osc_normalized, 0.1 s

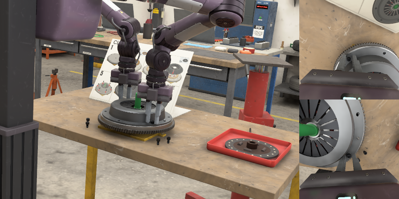R 348 -202 872, 0 0 -100, 29 -96 0, 20. L 470 3 872, 0 0 -100, 29 -96 0, 20. Base. Camera -868 -918 1296, 83 50 -24, 53 -84 9

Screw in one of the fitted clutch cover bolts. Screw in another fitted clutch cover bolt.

[0.000, -0.003, 0.001, 0.001, 0.001, 0.055, 0.64, 0.000, 0.000, 0.000, 0.001, 0.001, 0.055, 0.64, 0.000, 0.000, 0.000]
